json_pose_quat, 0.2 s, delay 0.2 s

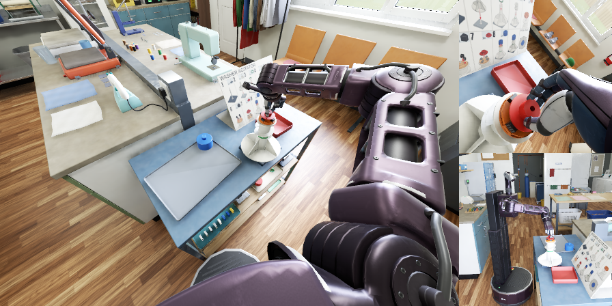R 544 -371 1038, 0 0 -100, 55 -84 0, 20, tips 9 21 104, 21 54 105, 4 55 105, -9 36 47, -18 35 43. Base. Head -22 51. Camera 120 -32 1422, 58 -23 -78, -37 -93 0
{"arm": {"position": [0.544, -0.371, 1.038], "rotation": [0.002, 0.958, 0.286, 0.001], "gripper": 0.020, "thumb": [0.009, 0.021, 0.104], "index": [0.021, 0.054, 0.105], "middle": [0.004, 0.055, 0.105], "ring": [-0.009, 0.036, 0.047], "little": [-0.018, 0.035, 0.043]}, "base": [0.000, 0.000, 0.000], "head": [-0.376, 0.898]}

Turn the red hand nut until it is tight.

{"arm": {"position": [0.545, -0.370, 1.038], "rotation": [0.001, 0.971, 0.237, 0.001], "gripper": 0.005, "thumb": [0.022, 0.042, 0.097], "index": [0.018, 0.040, 0.100], "middle": [0.004, 0.046, 0.101], "ring": [-0.009, 0.036, 0.046], "little": [-0.018, 0.034, 0.043]}}
